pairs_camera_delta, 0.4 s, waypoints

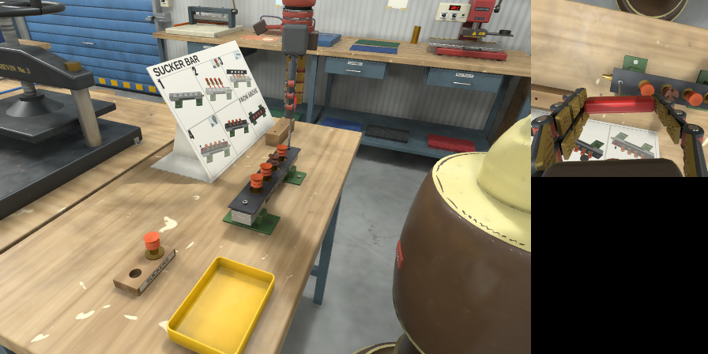R 62 -175 781, -2 84 54, -16 53 -83, 89. Camera 445, 2 -85 -53

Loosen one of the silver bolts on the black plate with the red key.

position x=+1 y=+4 z=+3 rotation rx=-0.3 ry=+11.1 rz=+6.8 grip=-13
